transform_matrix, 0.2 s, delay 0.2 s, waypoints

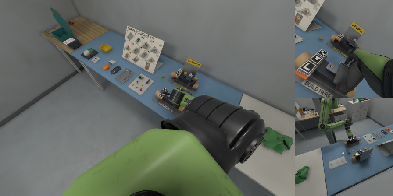R 281 -391 123, 0 -1 -100, 34 -94 1, 45, tips 15 7 125, 17 88 126, 6 45 63, -10 43 56. Base. Camera 104 -36 754, 40 -26 -88, -54 -84 0
matrix: 0.939 0.345 0.004 0.281 0.345 -0.939 -0.011 -0.391 0.000 0.011 -1.000 0.123; gripper: 0.045; thumb: 0.015 0.007 0.125; index: 0.017 0.088 0.126; middle: 0.006 0.045 0.063; ring: -0.010 0.043 0.056
base: 0.000 0.000 0.000

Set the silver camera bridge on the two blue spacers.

matrix: 0.938 0.347 0.002 0.281 0.347 -0.938 -0.008 -0.392 -0.001 0.008 -1.000 0.122; gripper: 0.047; thumb: 0.015 0.004 0.125; index: 0.015 0.090 0.126; middle: 0.006 0.044 0.063; ring: -0.010 0.042 0.056
